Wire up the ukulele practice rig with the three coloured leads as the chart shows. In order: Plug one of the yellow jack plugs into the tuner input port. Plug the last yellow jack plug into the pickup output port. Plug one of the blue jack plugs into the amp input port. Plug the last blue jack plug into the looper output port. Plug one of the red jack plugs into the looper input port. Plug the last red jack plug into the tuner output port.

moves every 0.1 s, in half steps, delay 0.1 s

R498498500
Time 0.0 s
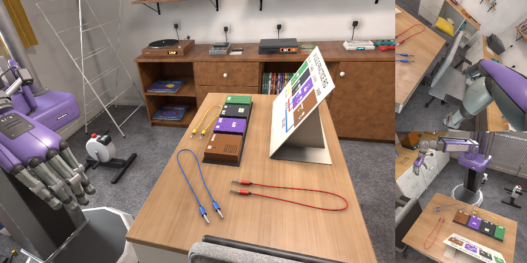C533 R438566321500600500590500457093t515490622i521603619m504605623r487605619l472601598e397522348

B504500500
B514499500
B526498500
B538497501
B547496501
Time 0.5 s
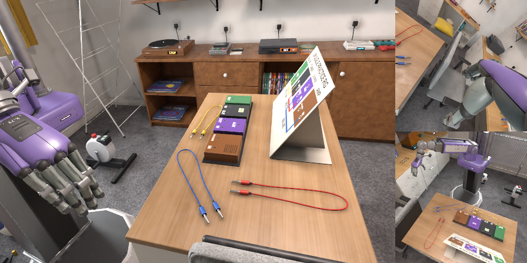C533 R445565317500600500590500457093t515490622i521603619m504605623r487605619l472601598e402522345

R504502498 B553496500
B554496500
B554496501
B549496501
B541497500
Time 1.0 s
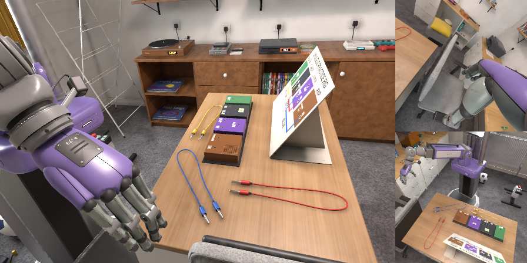C533 R471566303500600500591500458093t515490622i521603619m504605623r487605619l472601598e426522332

B530498500
B518499500
hold
hold
hold
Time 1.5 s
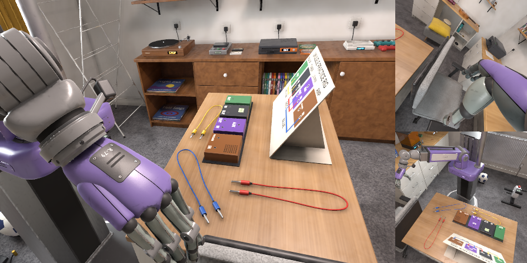C533 R480566298500600500591500458093t515490622i521603619m504605623r487605619l472602598e438522325

hold
R500500500
Ri499500500m500496501r500499500
Ri497500500m500479500r500485503l500495503
Ri496500500m501449487r500456498l502473507
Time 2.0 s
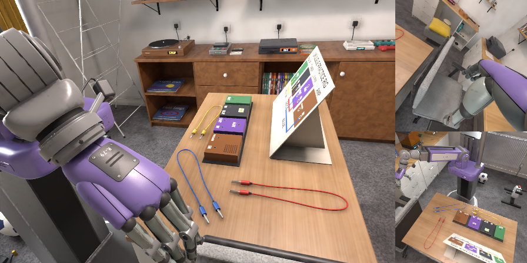C533 R480566298500600500591500458093t515490622i521603619m504603623r487604620l472601598e438522325

Ri496500500m502442471r503435474l506447497
Ri497500500m502458470r504445459l509441476
Rr503471466l507461470
Rm501494492r502492480l504484477
Rm500496493l502496491
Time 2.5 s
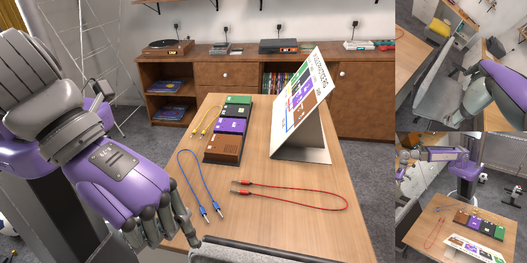C533 R480566298500600500591500458066t515490622i516603619m506540593r491533585l480536580e438522325

R500500504t500501500i500499500m500497494r500499495l502497493
R504504532500494500500t500505500i500496501l502498495
R508512564498486502500t500508500i500493502
R521520579494474506500t500510500i499491503
R531526578494466508500t500510499i499490502
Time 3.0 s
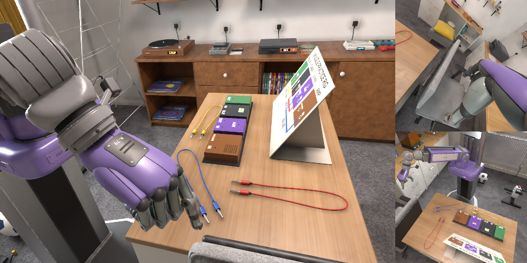C533 R482567307499600499593501464056t515496622i516598620m506536587r491532578l481532571e439524330

R538526570494464508500t500511494i500490495
R540524562492464508500t500511488i500489489
R540524558492462508500t500509487i501490484
R540524558494462508500t501509490i501490488
R538524562494462508500t501509493i502490494
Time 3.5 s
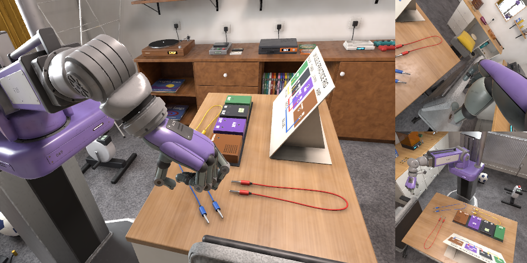C533 R492575324492599490600508497031t515513610i516581609m506536587r491532578l481532571e448528341

R536524566494462508500t502510495i502490498
R532522568494462506500t501511497i501495499
R530522568494462506500t500505499i500495500
R526522571494464506500t500504500i500495500
R523522575494462506500i500496500
